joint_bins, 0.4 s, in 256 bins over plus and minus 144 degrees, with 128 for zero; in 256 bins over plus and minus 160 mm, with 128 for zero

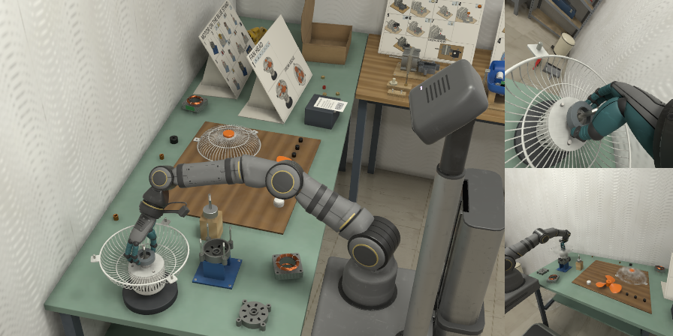R joints 18 59 33 49 7 60 -69, 639 72 147, 0 1 -100, 45 89 1, 42, tips 13 8 104, 18 63 105, 3 64 105. Torso joints 534. Base. Camera 58 1155 1297, 21 -78 -59, -97 -25 -1

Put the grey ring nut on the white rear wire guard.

128 128 128 129 128 127 128 88 128 128 128 128 128 128 128 128 128 128 128 128 128
